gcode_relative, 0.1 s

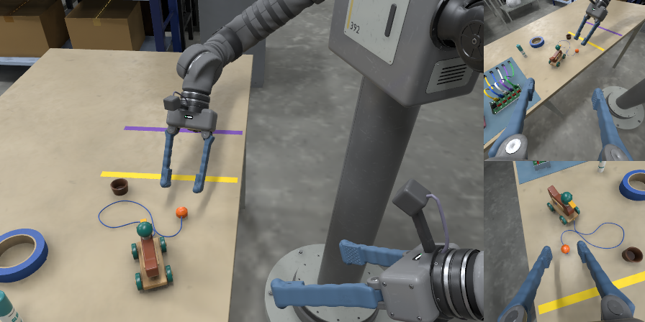R 544 43 80, 36 54 -76, 83 -57 0, 56. L 449 423 224, 41 -68 -61, -91 -32 -25, 124. Camera 650 668 656, -28 -72 -64, -93 36 1

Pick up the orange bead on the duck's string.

G4 P0
